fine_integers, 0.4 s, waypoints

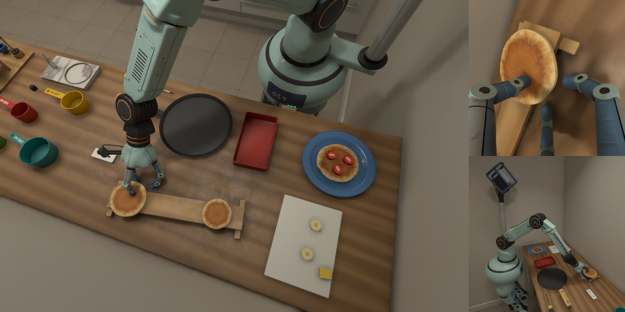R 618 -244 28, 58 9 -81, -80 -13 -59, 52, tips 0 -34 146, 29 17 147, -29 17 147. Base. Camera 656 128 723, -33 -22 -92, -48 88 -4
61754,-24372,2845,-19835,16967,-5545,5150,0,-3425,14623,2910,1663,14688,-2896,1680,14671,0,0,0

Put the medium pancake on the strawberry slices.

60759,-24541,2863,-19838,16971,-5533,5149,0,-3339,14600,2947,1674,14697,-2931,1688,14679,31,51,0
